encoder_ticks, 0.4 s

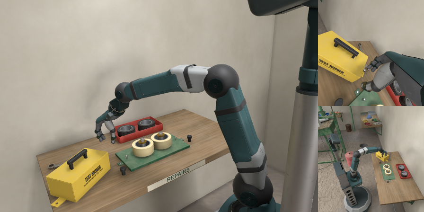R joints -4 11 95 37 2, 625 53 994, 0 2 -100, 100 4 0, 44, tips 15 17 124, 24 76 126, 6 77 125. Torso joints 456. Base. Camera -68 630 1434, 55 -76 -34, -82 -56 -7
2006,2177,3127,2470,2069,44,15,17,124,24,76,126,6,77,125,456,0,0,2048

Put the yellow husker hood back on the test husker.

1910,2268,2983,2518,2091,36,15,21,124,24,72,125,6,75,125,456,0,0,2048
